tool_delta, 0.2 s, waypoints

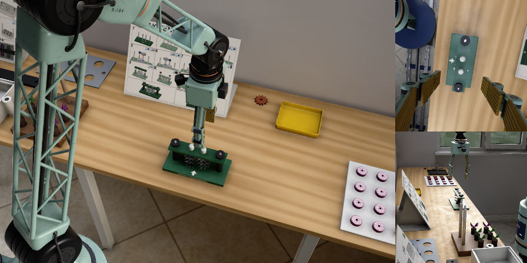R 33 1053 876, 1 100 1, 31 -1 95, 98. Base. Camera 1265, 1 77 64, 100 -1 0

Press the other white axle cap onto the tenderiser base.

R500500480501501501523 B500500500
